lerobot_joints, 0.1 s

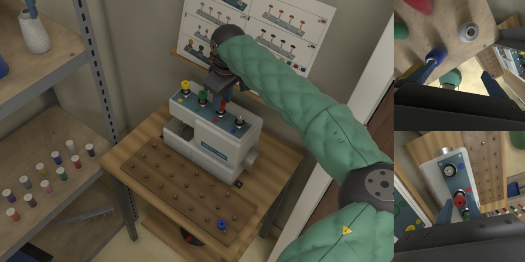R joints 114 54 -120 82 105 -81 161, 875 -508 975, 1 0 -100, -67 74 0, 33. L joints 120 14 -104 65 -62 97 -132, 902 -9 1260, 0 0 -100, 0 -100 0, 110. Torso joints 584. Camera 178 -373 1715, 63 -6 -78, -7 -100 2
{"right_j1.pos": 113.8, "right_j2.pos": 54.3, "right_j3.pos": -120.1, "right_j4.pos": 81.8, "right_j5.pos": 104.7, "right_j6.pos": -81.2, "right_j7.pos": 160.6, "right_grip.pos": 30, "left_j1.pos": 120.2, "left_j2.pos": 14.5, "left_j3.pos": -103.8, "left_j4.pos": 64.6, "left_j5.pos": -61.7, "left_j6.pos": 97.1, "left_j7.pos": -131.5, "left_grip.pos": 100, "t1.pos": 584.4}

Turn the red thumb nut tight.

{"right_j1.pos": 112.5, "right_j2.pos": 54.5, "right_j3.pos": -118.3, "right_j4.pos": 81.6, "right_j5.pos": 103.7, "right_j6.pos": -82.3, "right_j7.pos": 134.7, "right_grip.pos": 30, "left_j1.pos": 120.2, "left_j2.pos": 14.5, "left_j3.pos": -103.8, "left_j4.pos": 64.6, "left_j5.pos": -61.7, "left_j6.pos": 97.1, "left_j7.pos": -131.5, "left_grip.pos": 100, "t1.pos": 585.1}
